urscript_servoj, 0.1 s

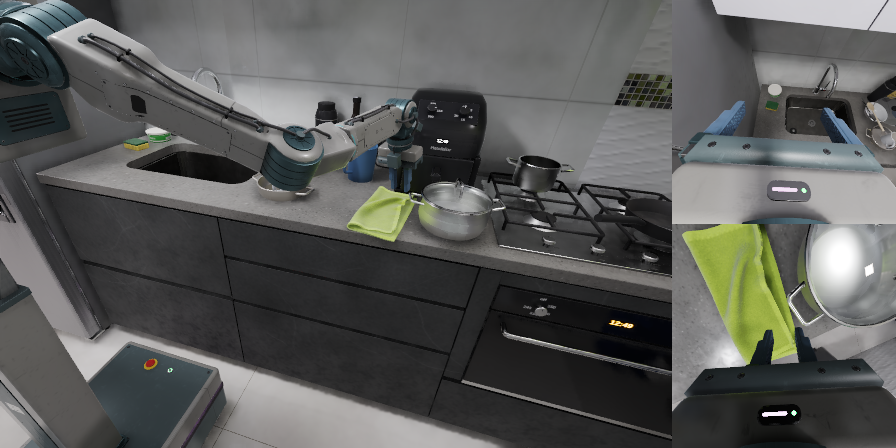R joints 18 64 64 55 -86 -2, 496 -794 1031, 13 -13 -98, -36 -93 8, 30. L joints 34 137 125 118 -47 33, 425 389 1567, 82 0 -58, 0 -100 -1, 110. Torso joints 874. Camera -368 -835 1411, 82 22 -52, 28 -96 3
servoj([0.3164, 1.1207, 1.1254, 0.9614, -1.5004, -0.0424]) # right
rq_move(185) # right
servoj([0.5874, 2.3851, 2.1838, 2.0636, -0.8169, 0.5734]) # left
rq_move(0) # left
set_torso([0.874])

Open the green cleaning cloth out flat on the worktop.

servoj([0.2330, 1.1393, 1.0691, 1.0648, -1.5955, 0.0273]) # right
servoj([0.5783, 2.3906, 2.1814, 2.0655, -0.8091, 0.5723]) # left
